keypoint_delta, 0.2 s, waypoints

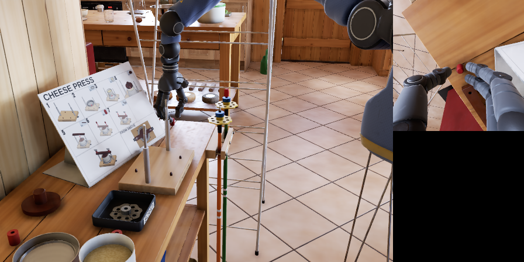R -102 590 1494, 0 100 0, -71 0 -71, 30, tips 0 -27 177, 15 25 178, -15 26 178. Base. Camera 630, -1 40 91, 100 1 0

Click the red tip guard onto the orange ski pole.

R501511500499501500499501500t500500500i500500500m500500500 B500500500
